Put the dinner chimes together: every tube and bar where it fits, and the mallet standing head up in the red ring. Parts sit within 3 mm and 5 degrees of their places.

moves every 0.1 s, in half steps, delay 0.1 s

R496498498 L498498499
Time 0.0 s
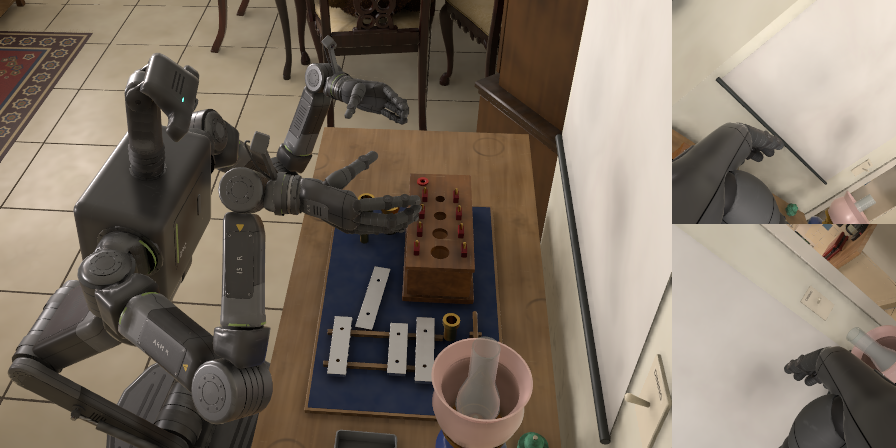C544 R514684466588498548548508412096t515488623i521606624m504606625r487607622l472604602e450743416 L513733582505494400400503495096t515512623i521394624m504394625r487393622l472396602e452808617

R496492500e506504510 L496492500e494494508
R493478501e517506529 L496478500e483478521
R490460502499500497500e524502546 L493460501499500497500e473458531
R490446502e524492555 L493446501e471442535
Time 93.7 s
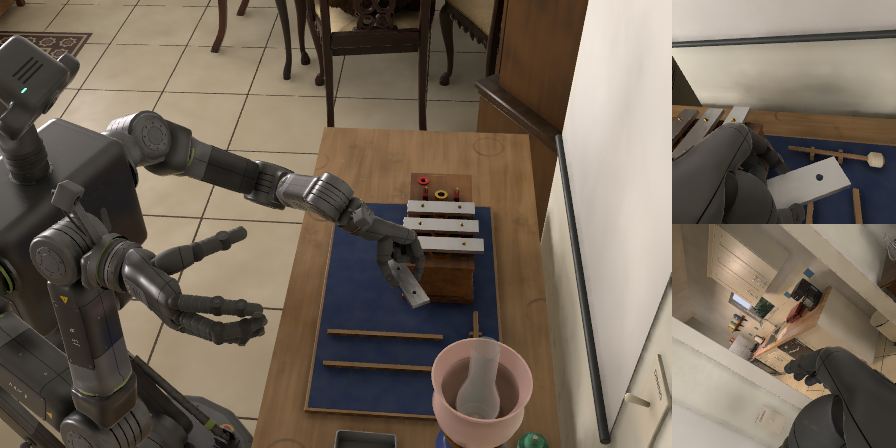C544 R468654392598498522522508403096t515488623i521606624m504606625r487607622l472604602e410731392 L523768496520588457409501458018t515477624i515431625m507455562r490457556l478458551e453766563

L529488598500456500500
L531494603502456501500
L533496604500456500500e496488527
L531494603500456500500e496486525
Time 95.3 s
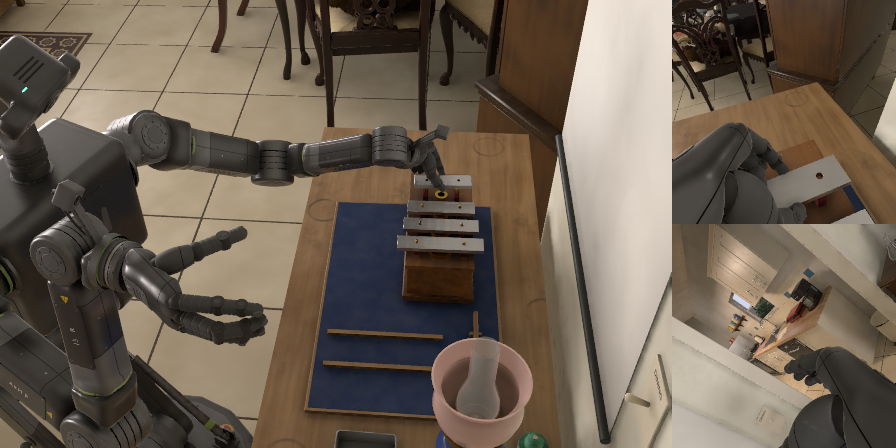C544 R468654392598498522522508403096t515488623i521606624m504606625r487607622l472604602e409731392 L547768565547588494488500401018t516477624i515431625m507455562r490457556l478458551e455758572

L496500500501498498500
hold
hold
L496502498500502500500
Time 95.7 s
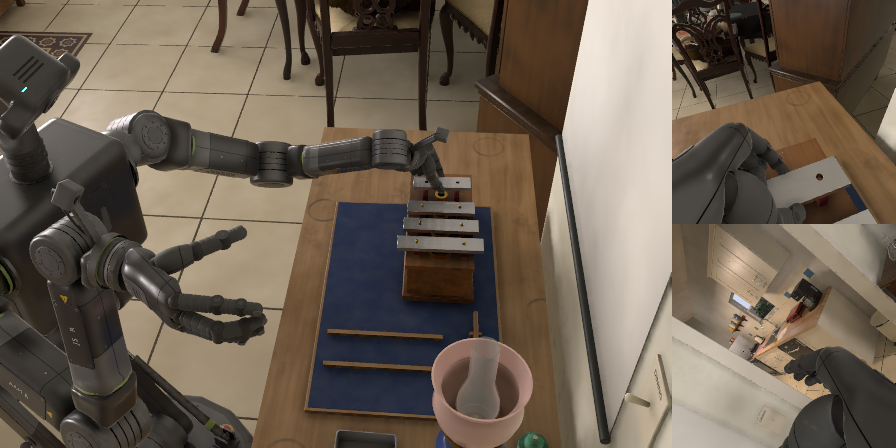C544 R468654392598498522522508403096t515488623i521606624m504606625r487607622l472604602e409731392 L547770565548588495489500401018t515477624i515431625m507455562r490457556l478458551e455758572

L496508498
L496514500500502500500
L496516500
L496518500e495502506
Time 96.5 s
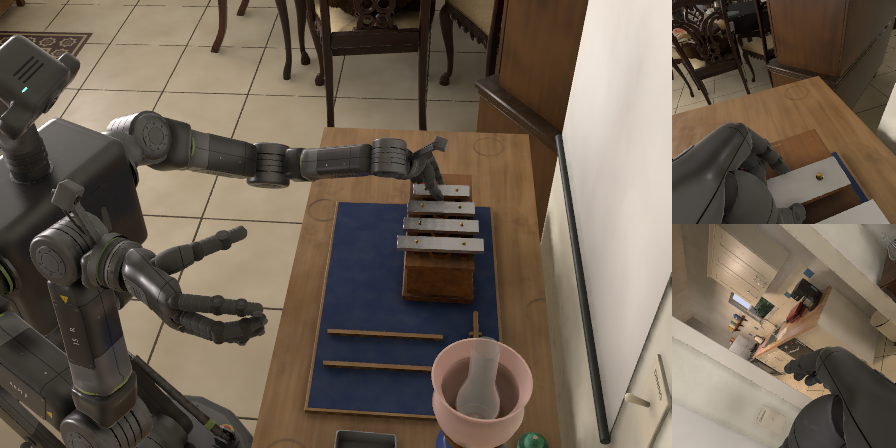C544 R468654392598498522522508403096t515488623i521606624m504606625r487607622l472604602e409731392 L547775565547588494488500401018t515477624i515431625m507455562r490457556l478458551e453760573

Lt500501500i500499500
Lt500501500i500499500
Lt500502500i500498500
Lt500502500i500498500
Lt500504500i500497500
Lt500503500m500501503r500501502l500501501
Lt500501500m500501507r501503503l501503503
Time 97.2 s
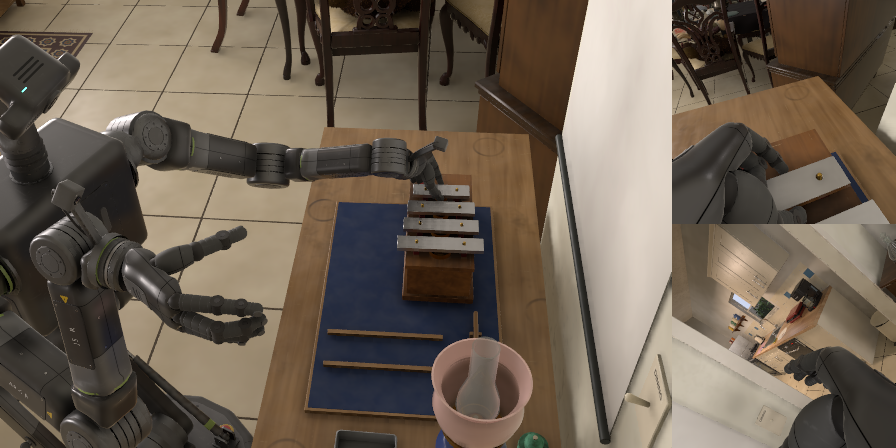C544 R468654392598498522522508403096t515488623i521606624m504606625r487607622l472604602e409731392 L547775565547588494488500401024t515480625i515427625m507455562r490457556l478458551e453760573

Lm500501509r500502506l501502505
Lr500501504
Lm500500505r500500503l500500502
Lr500500502l500500502
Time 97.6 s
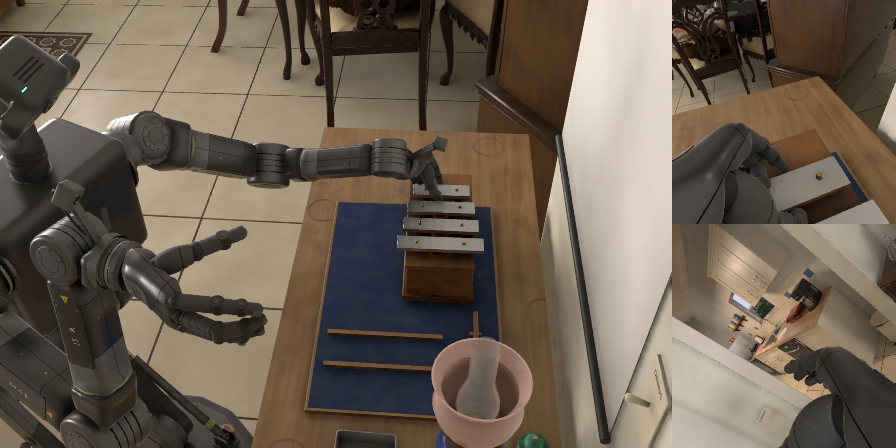C544 R468654392598498522522508403096t515488623i521606624m504606625r487607622l472604602e409731392 L547775565547588494488500401025t515482625i515426625m507457571r490460561l479461555e453760573

Lr500500502
Lr500500502
Lr500500502l501500502
L498490499r500500502
L498478499
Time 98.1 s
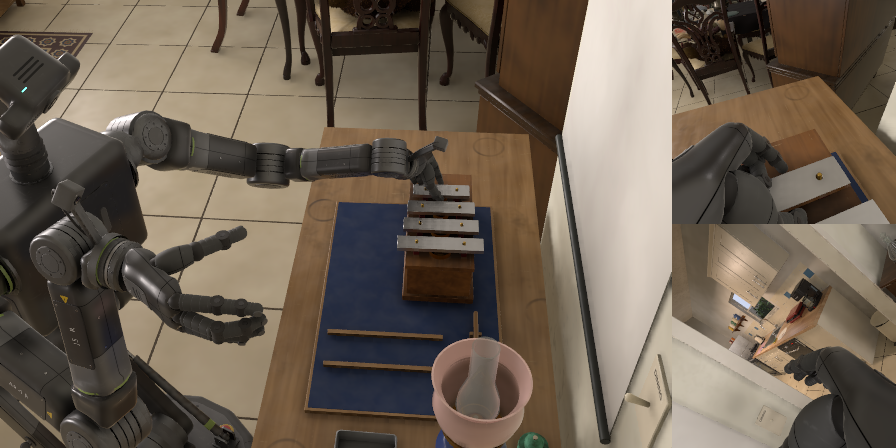C544 R468654392598498522522508403096t515488623i521606624m504606625r487607622l472604602e409731392 L547775565547588494488500401025t515481625i515426625m507457574r490460565l479461558e453760573

L496468498502508501500r500500501l500500501
L496462494503520499500
L498468481504530497500t500499500
L501476458502538496500
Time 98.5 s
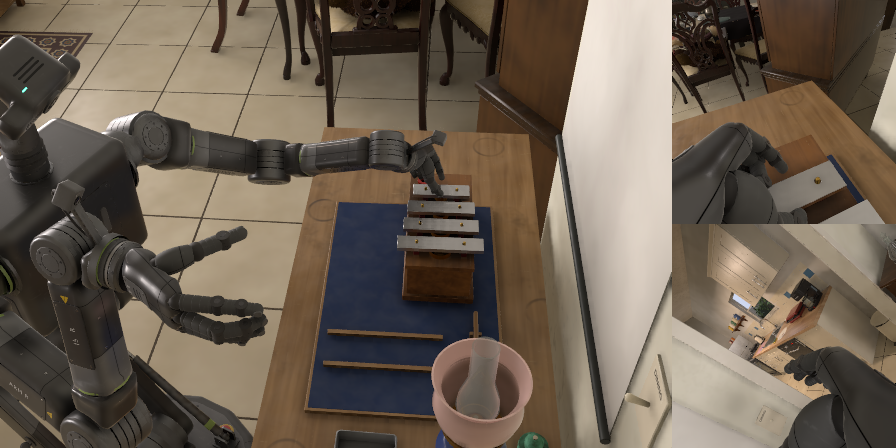C544 R468654392598498522522508403096t515488623i521606624m504606625r487607622l472604602e409731392 L547770564547588492480501402025t515481625i515426625m507457574r490460566l479461559e453758574

L502486429504540497500
L504492403504540497500
L505496386504538497500
L505498382503536499500e517506466
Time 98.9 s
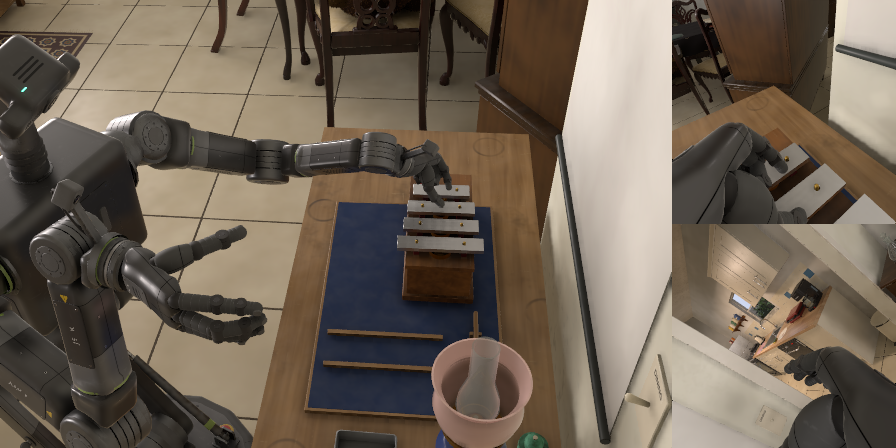C544 R468654392598498522522508403096t515488623i521606624m504606625r487607622l472604602e409731392 L548768550545587482456504410024t515481625i515426625m507457574r490460566l479461560e453759574

L505498384503536499500e518504464
L504500390502538496500e516502468
L503500392502542496500
L504500394502542496500
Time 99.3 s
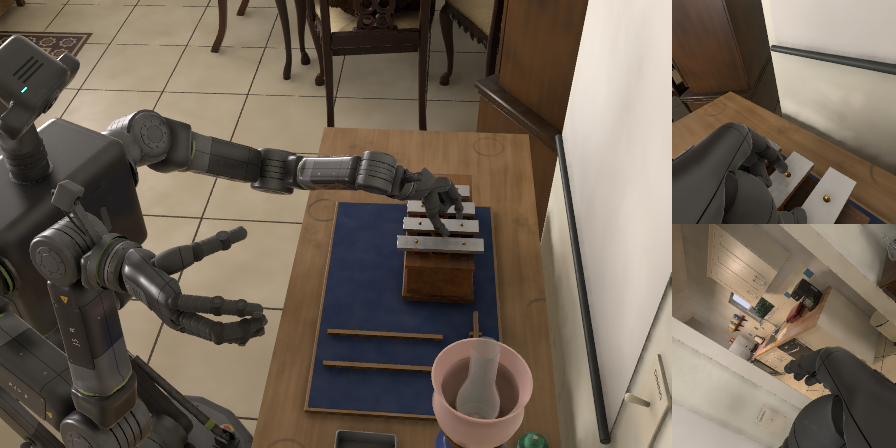C544 R468654392598498522522508403096t515488623i521606624m504606625r487607622l472604602e409730392 L549768528541587473436506423024t515481625i515426625m507457574r490460566l479461560e456760567

L506500394504542497500
L506500394504542497500
L506500394504544497500
L505500393502544496500
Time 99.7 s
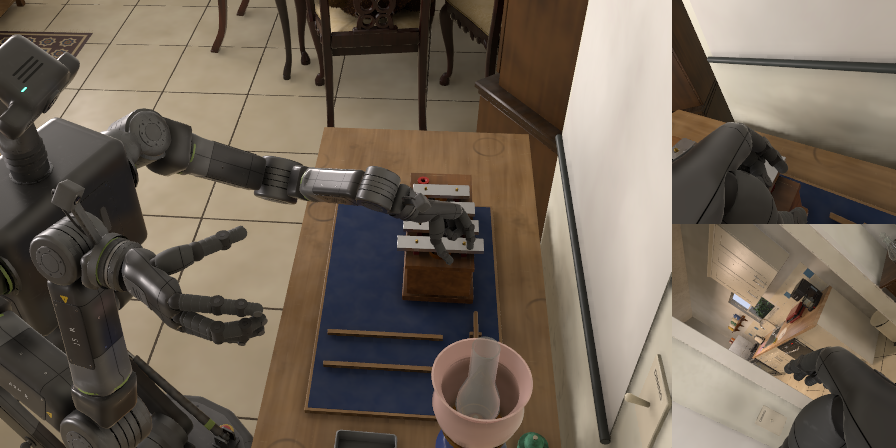C544 R468654392598498522522508403096t515488623i521606624m504606625r487607622l472604602e409730392 L550769508533588465418509444024t515481625i515426625m507457574r490460566l479461560e459760560

L505500393502544496500
L505500393502542496500e521488457
L505500391504542497500
L505502386504540497500
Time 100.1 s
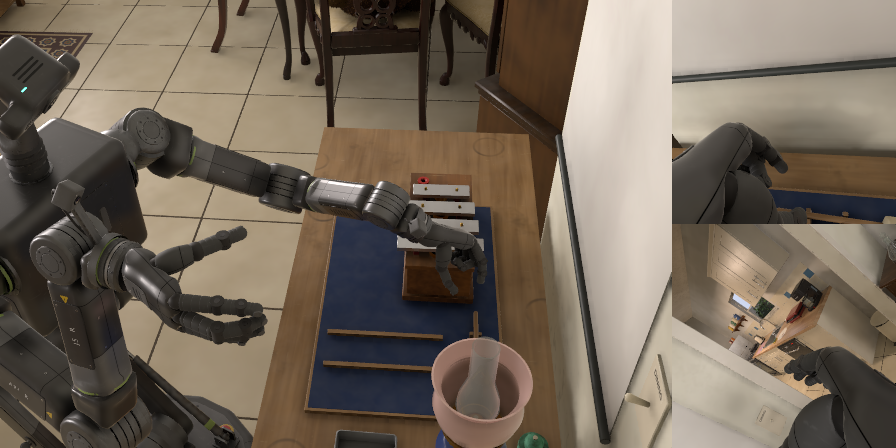C544 R468654392598498522522508403096t515488623i521606624m504606625r487607622l472604602e409730393 L552769487524588459405511470024t515481625i515426625m507457574r490460566l479461560e462759552

L506508389504540497500
L505514393502540496500
L505522406502540496500
L504532421504540497500
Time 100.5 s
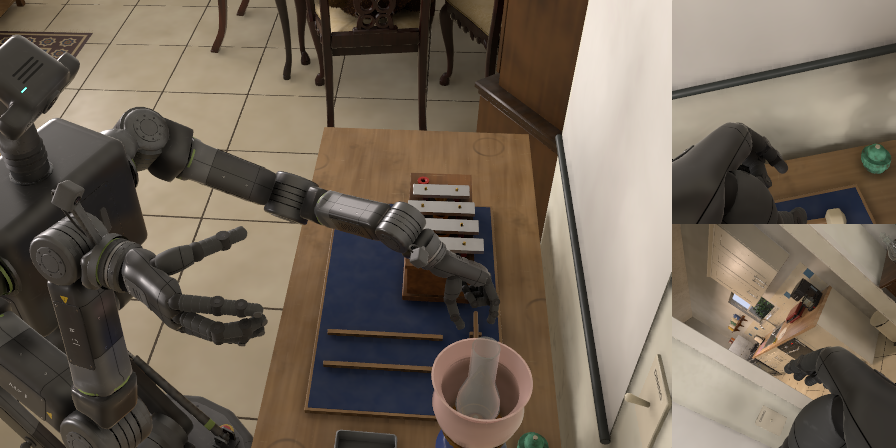C544 R468654392598498522522508403096t515488623i521606624m504606625r487607622l472604602e409730393 L553772466513589456401513496024t515481625i515426625m507457574r490460566l479461560e467756541

L504552442503532499500
L502578461501518498500
L500594478
L497594492
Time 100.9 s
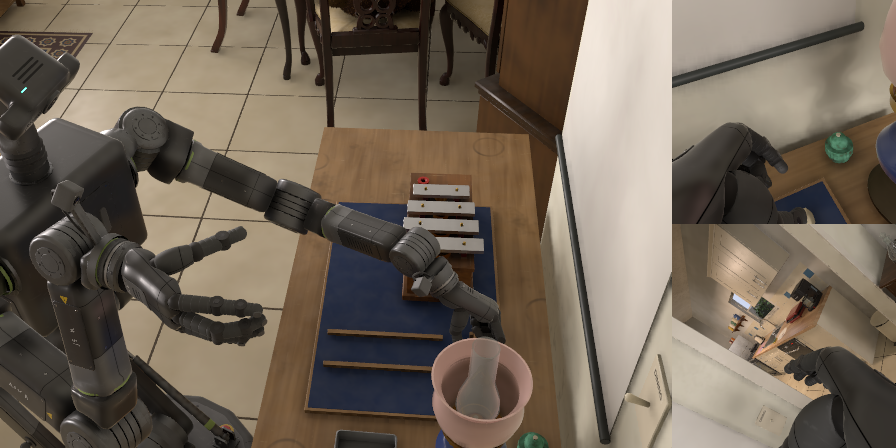C544 R468654392598498522522508403096t515488623i521606624m504606625r487607622l472604602e410730393 L554783455506589455402514514024t515481625i515426625m507457574r490460566l479461560e468755532

L496576498
L496552503
L497528501
hold
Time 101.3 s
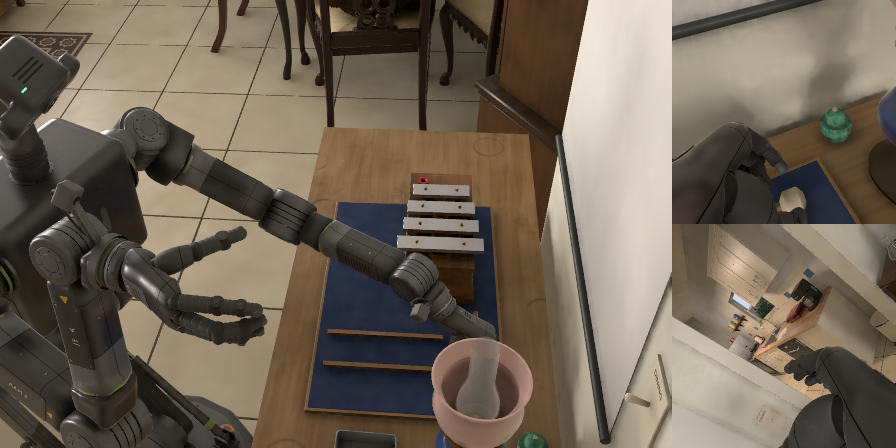C544 R468654392598498522522508403096t515488623i521606624m504606625r487607622l472604602e410730393 L553797455506589455402514514024t515481625i515426625m507457574r490460566l479461560e465759530

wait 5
L499496502
hold
hold
hold
L498508499
L498518499
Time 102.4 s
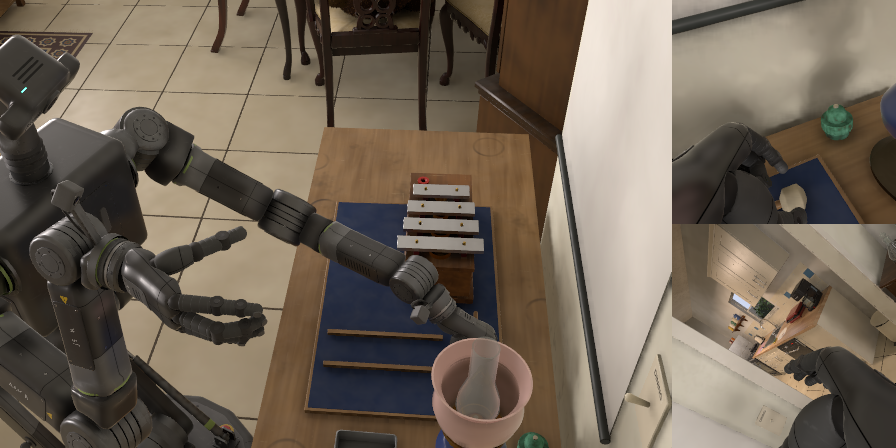C544 R468654392598498522522508403096t515488623i521606624m504606625r487607622l472604602e409730392 L554798455506589455402514514024t515481625i515426625m507457574r490460566l479461560e465759529

L498528499
L499526502
L499516502
L498504499
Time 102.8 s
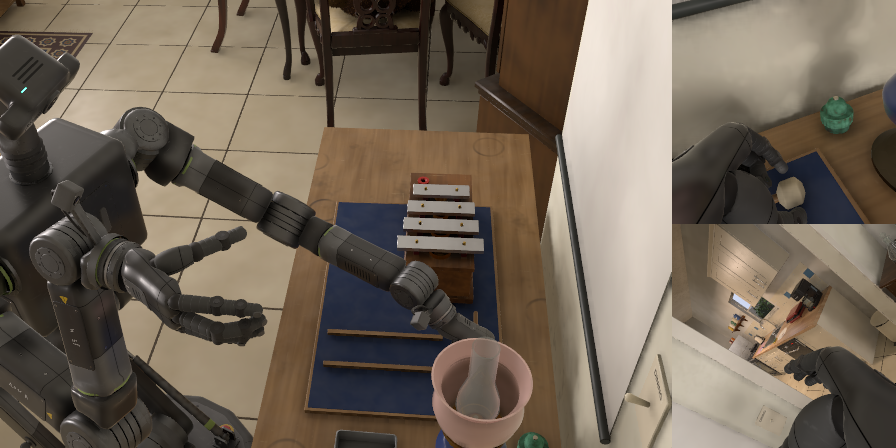C544 R468654392598498522522508403096t515488623i521606624m504606625r487607622l472604602e409730392 L554802455506589455402514514024t515481625i515426625m507457574r490460566l479461560e464760528

hold
Lt500497500i500503500
Lt500495500i500506500
Lt500495500
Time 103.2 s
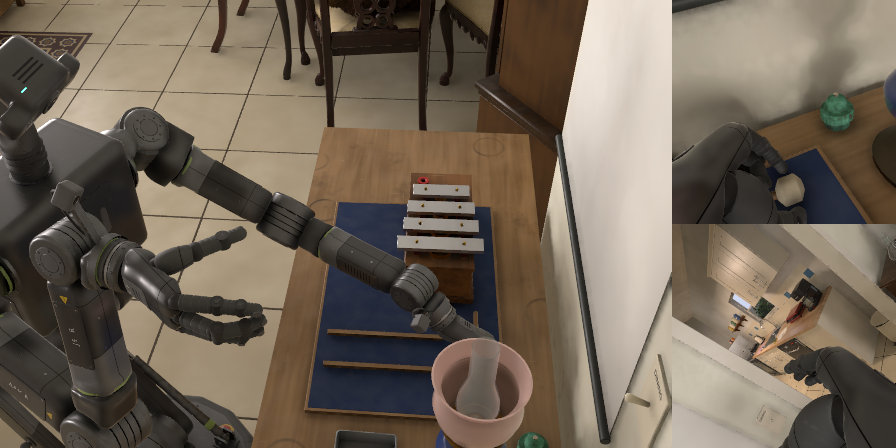C544 R468654392598498522522508403096t515488623i521606624m504606625r487607622l472604602e409730393 L554803455506589455402514514022t515479625i515427626m507457574r490460566l479461560e464760528

Lt500495500i500506500
Lt500495500i500506500
Lt499495500i500506500
Lt500498499i501503499
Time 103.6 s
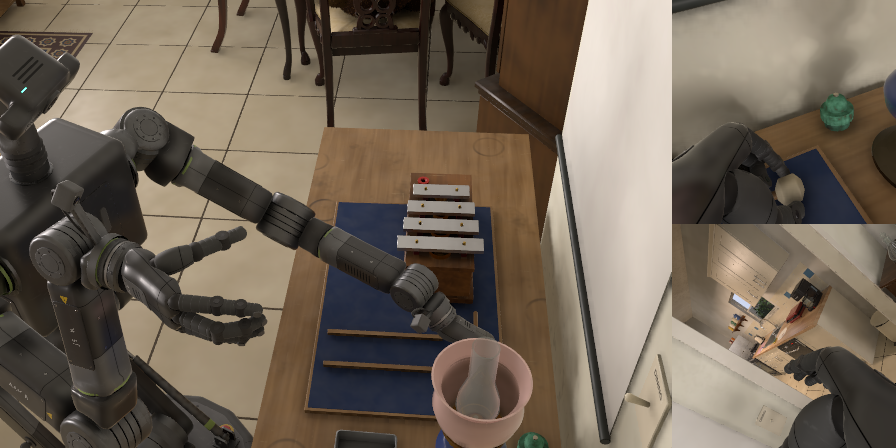C544 R468654392598498522522508403096t515488623i521606624m504606625r487607622l472604602e409730393 L554803455506589455402514514014t515474625i515433626m507457574r490460566l479461560e464760528

Lt500494498i501507498m500500499r500500499l500500499
L497498501t501489497i502510497m500500497r500500497l501500497
Lt501488497i501511497
L497496501t501488497i501511497m500500497r500500497l501499497
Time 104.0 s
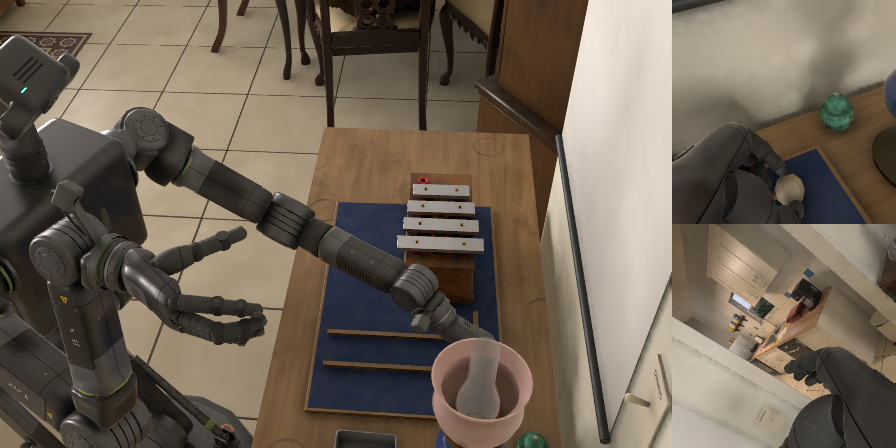C544 R468654392598498522522508403096t515488623i521606624m504606625r487607622l472604602e409730393 L554803455506589455402514514013t515473624i515434625m507456572r490460564l479461558e464760528

L497486501m500500497r500500497l501500497
L497476501m500500497r500500497l500500498
L497456501m500500497r500500497l500500498
L498444499e512486513
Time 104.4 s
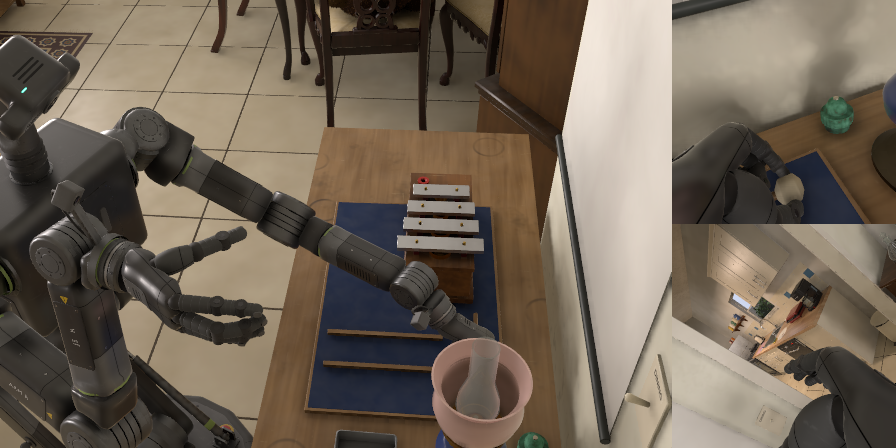C544 R468654392598498522522508403096t515488623i521606624m504606625r487607622l472604602e409730393 L554801455506589455402514514012t515473624i515434625m507456568r490460561l479461555e464760528

L500444500m500500497r500499497l500499498
L497460501499500502500
L497480501m500500497l500499498
L497490501m500499498r499499499
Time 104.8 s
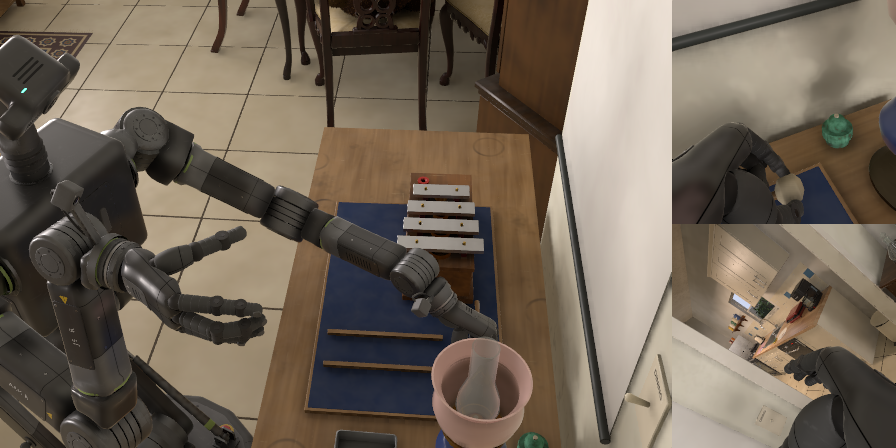C544 R468654392598498522522508403096t515488623i521606624m504606625r487607622l472604602e410730392 L554792455506589455402514514012t515473624i515434625m507456565r490459558l479460552e466758530

hold
hold
Lm500499499r500499499l500499499
L497492501
L497480501496498498500
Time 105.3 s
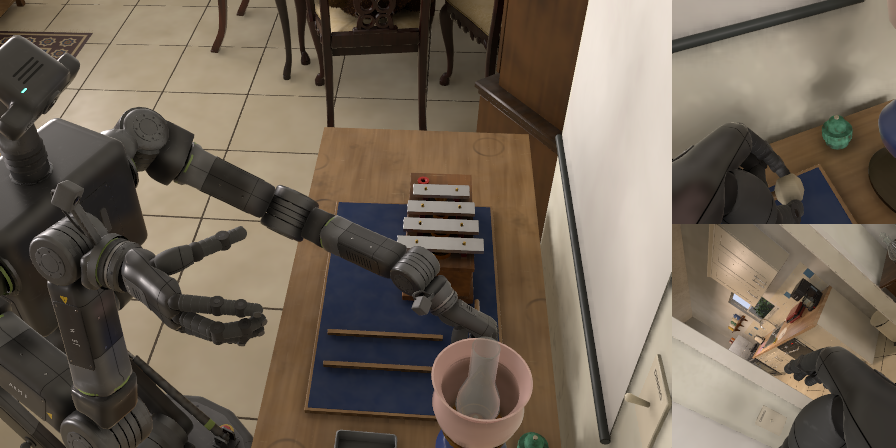C544 R468654392598498522522508403096t515488623i521606624m504606625r487607622l472604602e410730392 L554792455506589455402513514013t515473624i515434625m507455563r490458556l478459551e466757531

L497460501490496497500
L496436503484494496500
L496412504479492494500
L496392507472488493500
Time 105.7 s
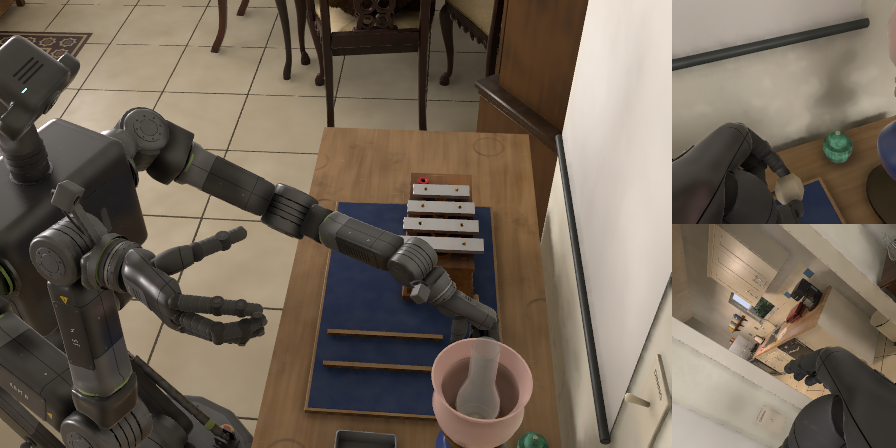C544 R468654392598498522522508403096t515488623i521606624m504606625r487607622l472604602e410730392 L554784455509585449402516510013t515473624i515434625m507455563r490458556l478458551e466758533

L495382515466486492500
L492380530464486491500
L489390548462486490500e488512550
L489398566461486489500
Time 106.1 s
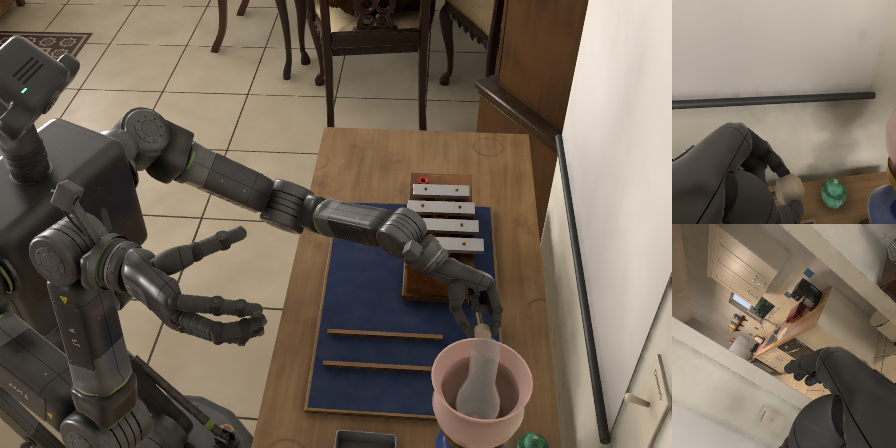C544 R468654392598498522522508403096t515488623i521606624m504606625r487607622l472604602e410730392 L553762458519572433403522497013t515473624i515434625m507455563r490458556l478458551e465759538

L487416585460486491500
L483432597462488492500
L483446610464488491500
L482458616466488492500
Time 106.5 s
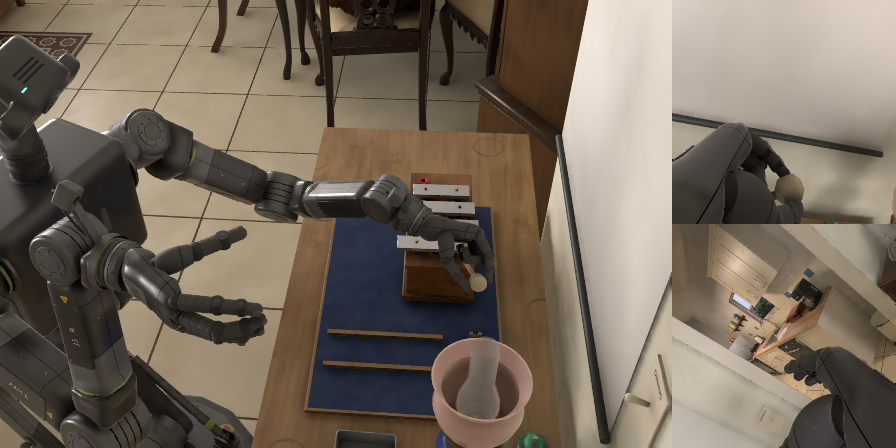C544 R468654392598498522522508403096t515488623i521606624m504606625r487607622l472604602e410730392 L552746474529552420405525482013t515473624i515434625m507455563r490458556l478458551e460763550

L483466619466488492500
L483470619468488493500
L483472619469488491500
L481472618469488491500
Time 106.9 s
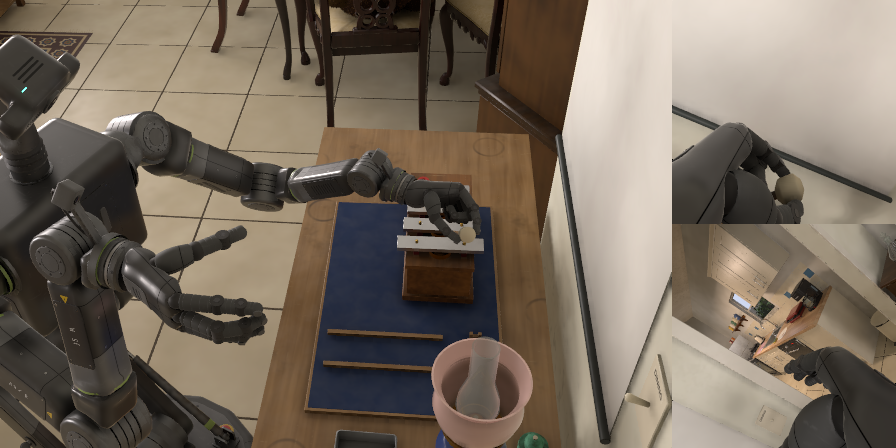C544 R468654392598498522522508403096t515488623i521606624m504606625r487607622l472604602e410730392 L549739497538532413408525469013t515473624i515434625m507455563r490458556l478458551e450768564

L481472618469488491500
L481470618468488493500
L483470619468488493500
L483472619468488493500
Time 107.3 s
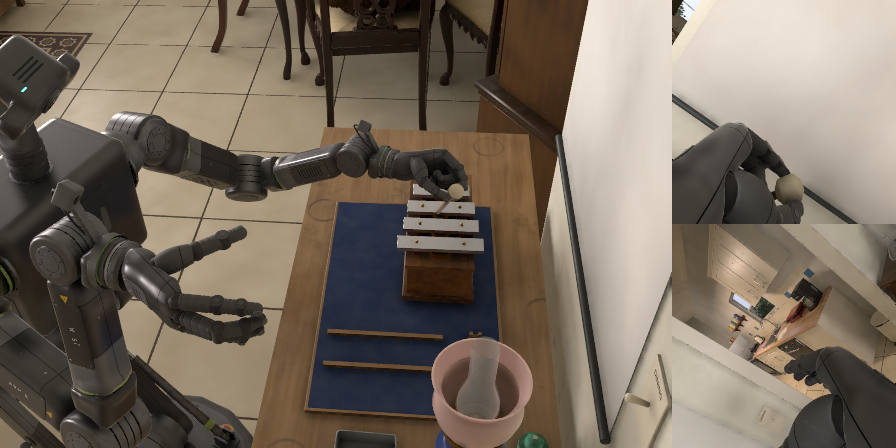C544 R468654392598498522522508403096t515488623i521606624m504606625r487607622l472604602e409731392 L546733519546511412413522457013t515473624i515434625m507455563r490458556l478458551e439770575

L484472617469488491500
L483472614469488491500e453486548
L485470615469488491500e456478552
L482472616470488494500e458468557
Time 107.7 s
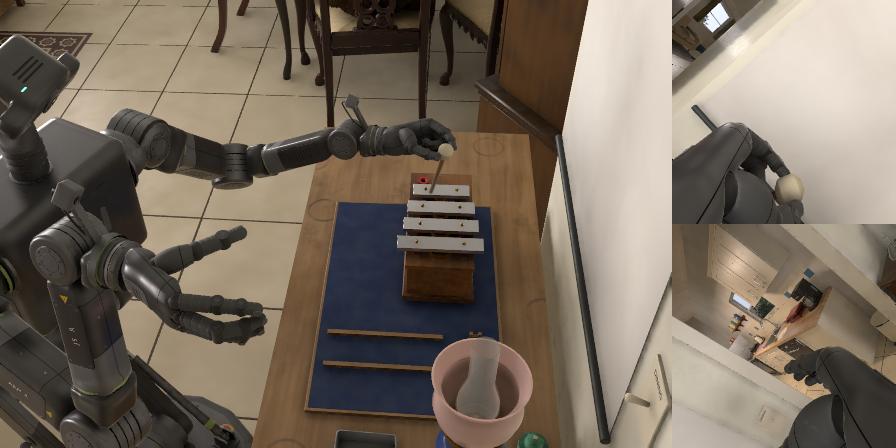C544 R468654392598498522522508403096t515488623i521606624m504606625r487607622l472604602e409731392 L544727542553491416417516446013t515473624i515434625m507455563r490458556l478458551e429769584

L484472617472488493500e458448571
L483474619474488494500e455414589
L485478615472490493500e462404584
L484486608469488491500e469428558
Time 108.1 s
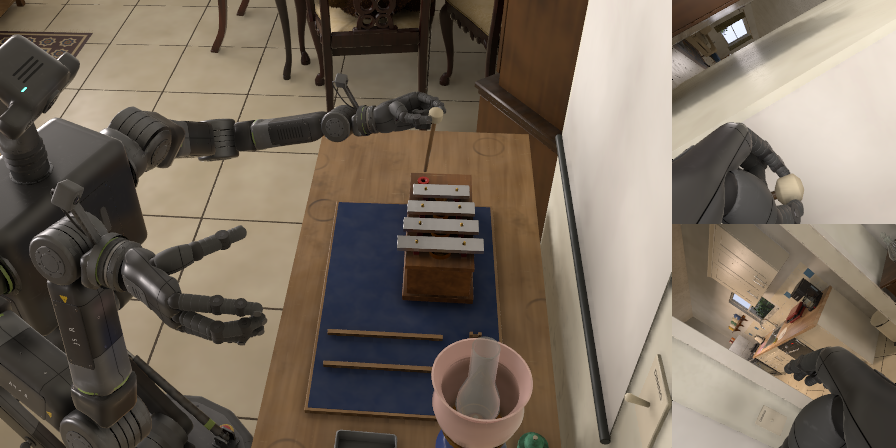C544 R468654393598498522522508403096t515488623i521606624m504606625r487607622l472604602e409731392 L541722565559474423423509437013t515473624i515434625m507455563r490458556l478458551e421759598

L487508585470490492500
L492534556478492496500
L496548525487496498500
L498546508
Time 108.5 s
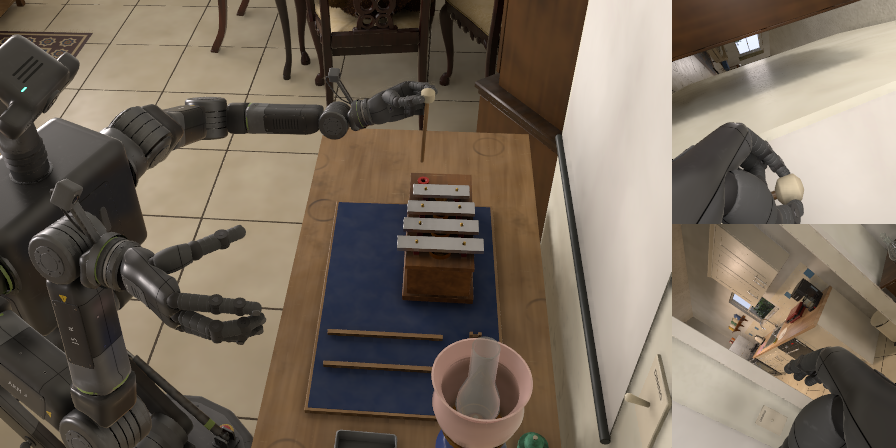C544 R468654393598498522522508403096t515488623i521606624m504606625r487607622l472604602e409731392 L539725581561459433426501432013t515473624i515434625m507455563r490458556l478458551e416749606

L498528499
L499512497
hold
hold
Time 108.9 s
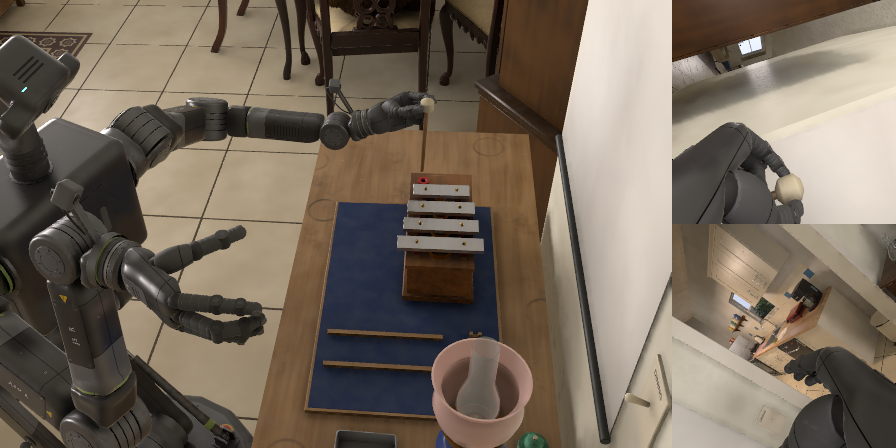C544 R468654393598498522522508403096t515488623i521606624m504606625r487607622l472604602e409731392 L539730581562458433427501432013t515473624i515434625m507455563r490458556l478458551e416750605

hold
hold
hold
L500498496
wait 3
L500504496
L501512494
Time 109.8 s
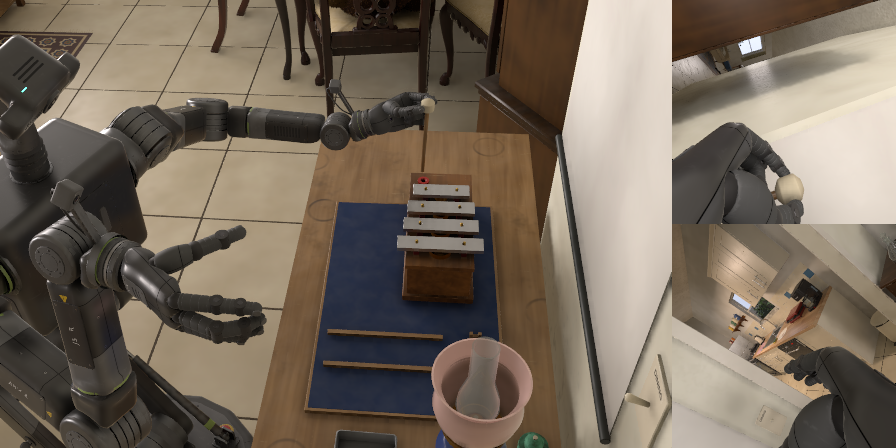C544 R468654393598498522522508403096t515488623i521606624m504606625r487607622l472604602e409731392 L539730581562458433427501432013t515473624i515434625m507455563r490458556l478458551e416750605

L502518492
L502518492
L501516494
L500514496
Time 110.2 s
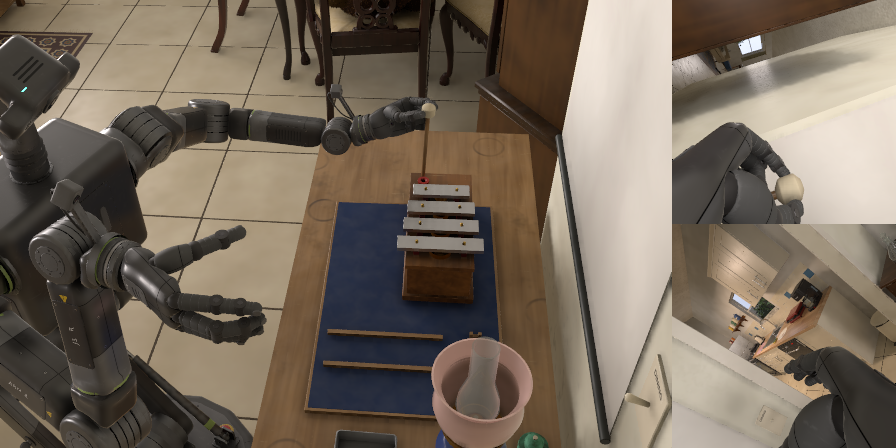C544 R468654393598498522522508403096t515488623i521606624m504606625r487607622l472604602e409731392 L540733580562458433427501432013t515473624i515434625m507455563r490458556l478458551e417751605

L499512497
L499512497
L498510499
L498510499
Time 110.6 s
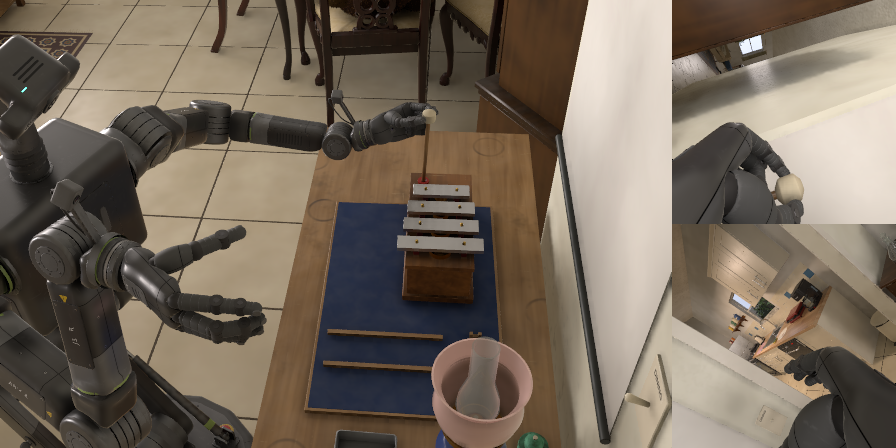C544 R468654393598498522522508403096t515488623i521606624m504606625r487607622l472604602e409731392 L540736580562458433427501432013t515473624i515434625m507455563r490458556l478458551e417751604

hold
hold
hold
L498506499499500497500
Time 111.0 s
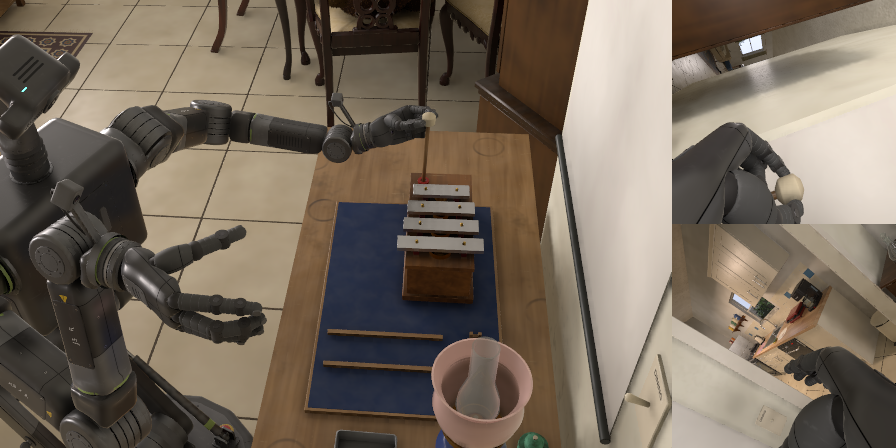C544 R468654393598498522522508403096t515488623i521606624m504606625r487607622l472604602e409731392 L540738580562458433427501432013t515473624i515434625m507455563r490458556l478458551e417751604

L496518503497500496500
L494536504496500496500
L493548505496500496500
L494560504
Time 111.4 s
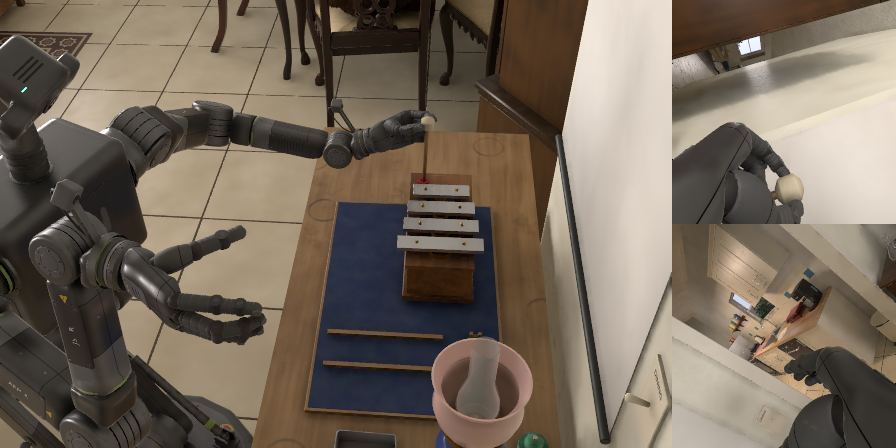C544 R468654393598498522522508403096t515488623i521606624m504606625r487607622l472604602e409731392 L539743580561455434427501432013t515473624i515434625m507455563r490458556l478458551e418752604

L497562501498500499500
L498560499
L499552497
L498538499
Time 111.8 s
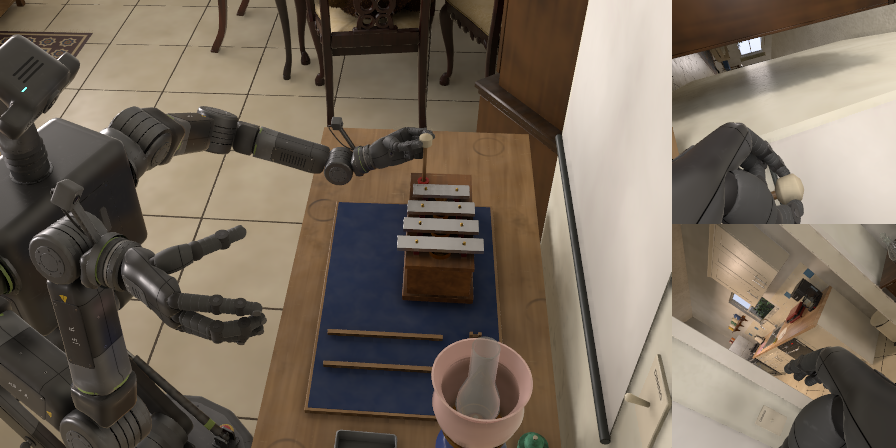C544 R468654393598498522522508403096t515488623i521606624m504606625r487607622l472604602e409731392 L539754581560454435427501432013t515473624i515434625m507455563r490458556l478458551e420755601

L498522499
L498508499
hold
hold
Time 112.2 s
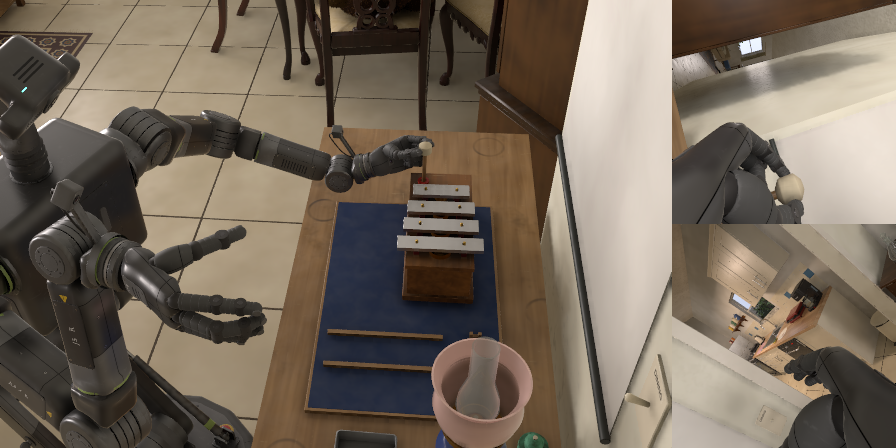C544 R468654392598498522522508403096t515488623i521606624m504606625r487607622l472604602e409731392 L539759581560454435427501432013t515473624i515434625m507455563r490458556l478458551e421757599

Lt501492498i501509498r500499500
Lt500497499i500503499
Lt500501500i500499500r500501500
Lt500501500i500499500r500501500
Lt500502500i500498500
Lt500502500i500498500
Lt500505500i500494500m500501502r500500501l500501501
Lm500501505r500502503l500501503
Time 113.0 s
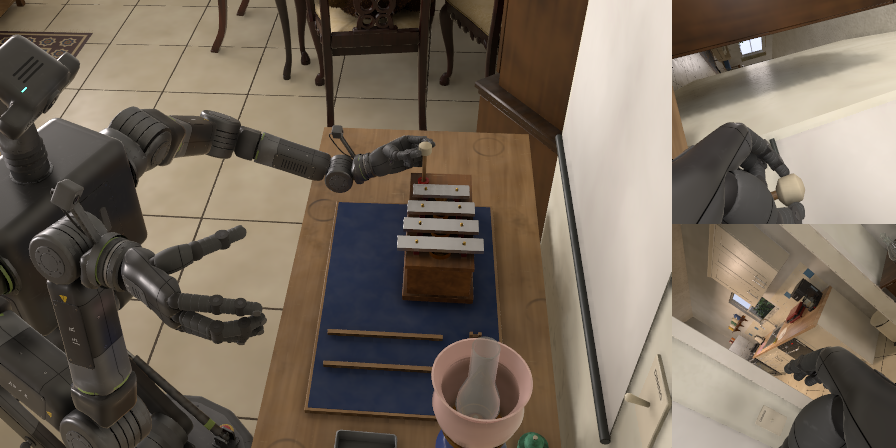C544 R468654393598498522522508403096t515488623i521606624m504606625r487607622l472604602e410731392 L539759581560454435427501432018t515476624i515431625m507455563r490458556l478458550e421757599

Lm499501506r500501506l501502506
Lm499500506r500501504l500500504
Lm500500506r500500503l500500502
Lm500501504r500500502l500500502
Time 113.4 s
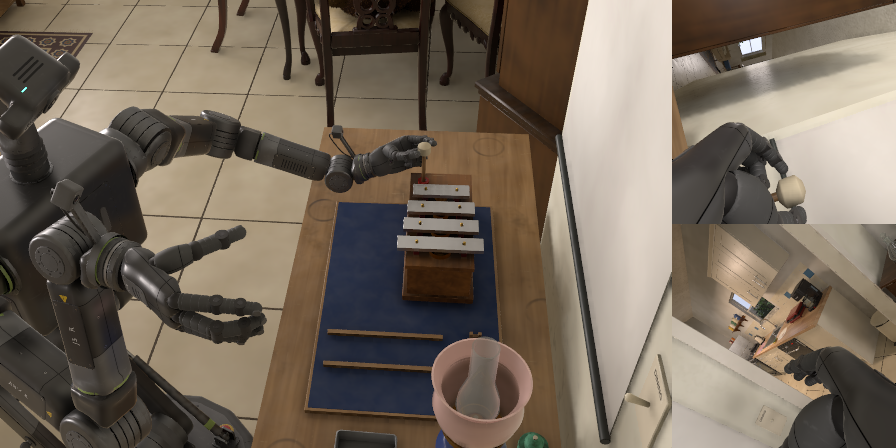C544 R468654393598498522522508403096t515488623i521606624m504606625r487607622l472604602e410731392 L539759581560454435427501432024t515480624i515426625m506456570r490460561l478460556e421757599

L498498499m500501503r500500502
L493498505m500500502r500500502
L485496513t499503500i500497500r500500502l500500502
L468488520t499508500i500492500r500500502
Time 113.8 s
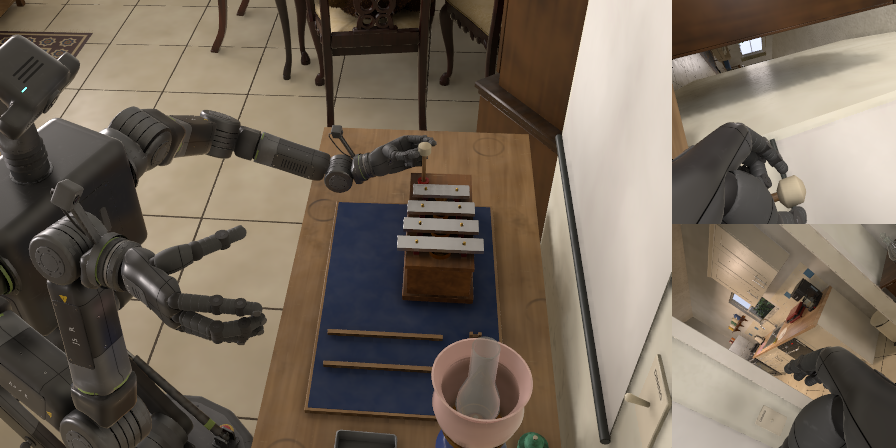C544 R468654392598498522522508403096t515488623i521606624m504606625r487607622l472604602e409731392 L538759582560454435427501432024t515480624i515426625m506457574r490460564l478460557e421757600

L453478523t500510500i500490500r500500502l501500501
L436464521t500508500e438470534
L424452518l501501501e425466534
L417444514e416466529
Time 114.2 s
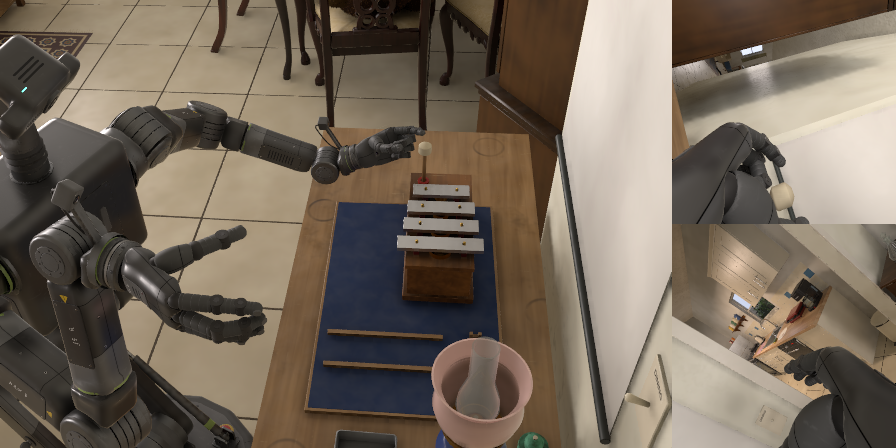C544 R468654393598498522522508403096t515488623i521606624m504606625r487607622l472604602e409731392 L529755586561454435427501432038t515490624i515416625m506456574r490460566l479460559e413753604

L417442514e415470522
L424446513e420472516
L434454512e428484506
L452466507e445496499
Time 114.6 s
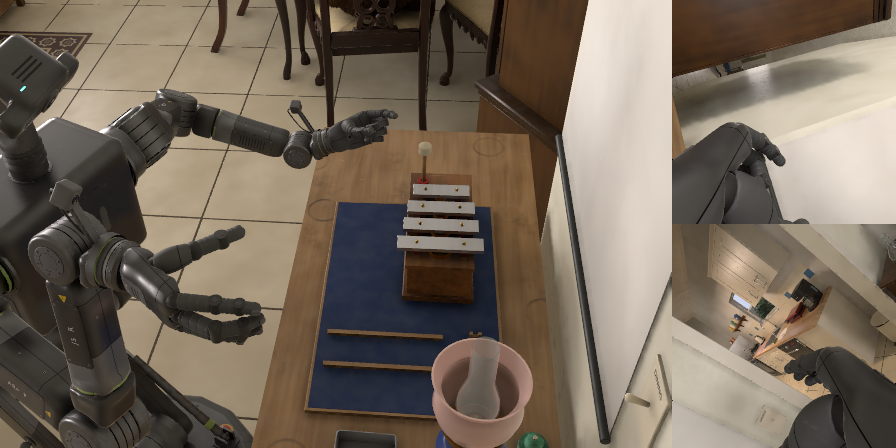C544 R468654393598498522522507403096t515488623i521606624m504606625r487607622l472604602e409731392 L514745589561455435427500432040t515491624i515416625m506456574r490460566l479461560e397747609

L469476504e462504495
L487488500e484504496
Le496502498
hold
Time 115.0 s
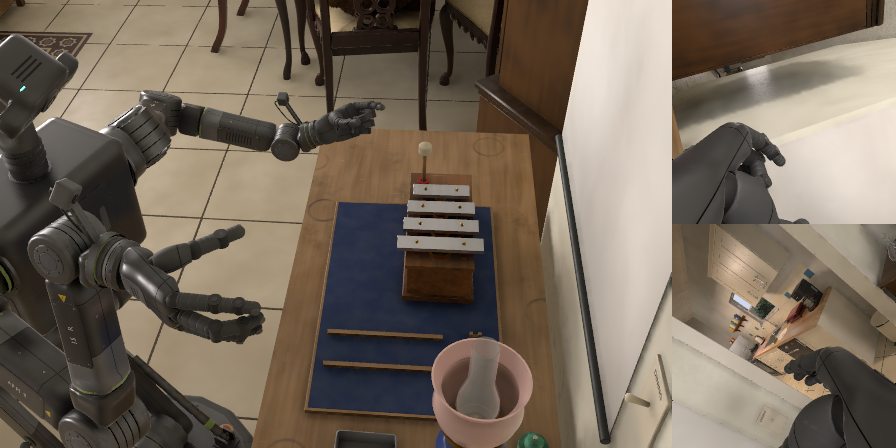C544 R468654393598498522522507403096t515488623i521606624m504606625r487607622l472604602e409730392 L509741590560454435427501432040t515491624i515416625m506456574r490460566l479461560e388747608

hold
hold
hold
hold
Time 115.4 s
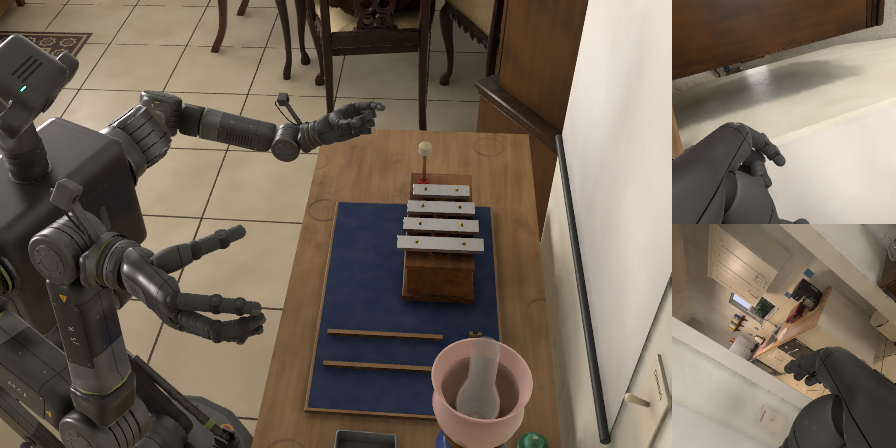C544 R468654393598498522522507403096t515488623i521606624m504606625r487607622l472604602e409731392 L509741590560454435427501432040t515491624i515416625m506456574r490460566l479461560e389747608

hold
hold
hold
hold
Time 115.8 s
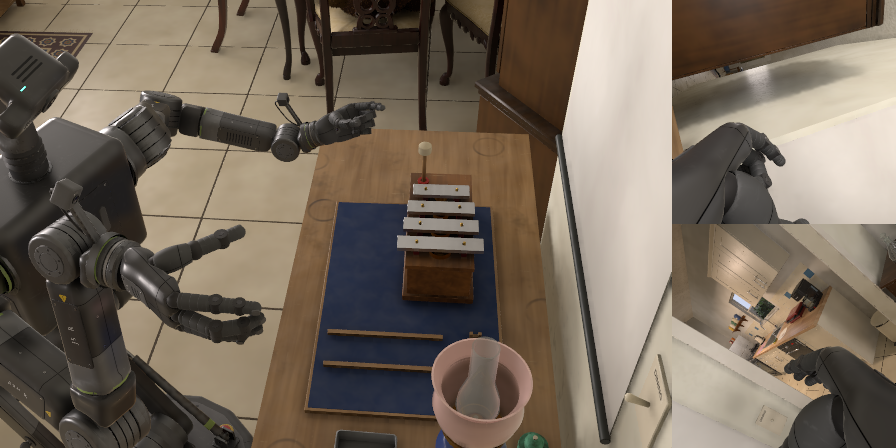C544 R468654393598498522522507403096t515488623i521606624m504606625r487607622l472604602e409731392 L509741590560454435427501432040t515491624i515416625m506456574r490460566l479461560e389747608

done
